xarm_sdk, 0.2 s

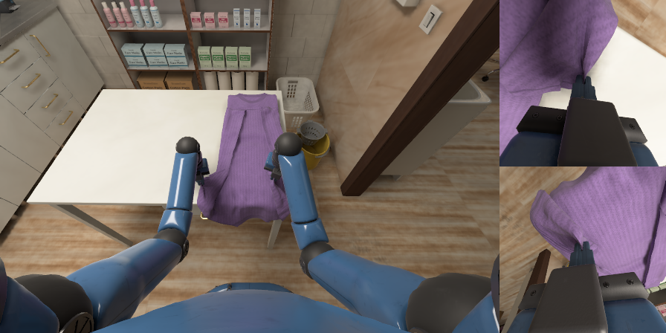R 530 -97 906, 15 7 -99, 34 93 12, 4. L 565 208 815, 1 0 -100, -24 97 0, 4. Base. Head 0 55. Camera 102 0 1582, 57 0 -82, 0 -100 0
right.set_servo_cartesian([530.3, -97.0, 905.7, 173.2, 6.9, 159.4])
right.set_gripper_position(34)
left.set_servo_cartesian([564.6, 207.8, 814.5, -180.0, 0.5, -165.9])
left.set_gripper_position(35)
base.move(0.0, 0.0, 0.0)
head.move(-0.1, 55.0)

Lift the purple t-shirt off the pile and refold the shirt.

right.set_servo_cartesian([527.4, -78.0, 906.4, 172.6, 7.2, 158.8])
right.set_gripper_position(23)
left.set_servo_cartesian([564.6, 207.8, 812.3, -180.1, 0.4, -165.9])
left.set_gripper_position(32)
base.move(-0.2, 0.0, 0.0)
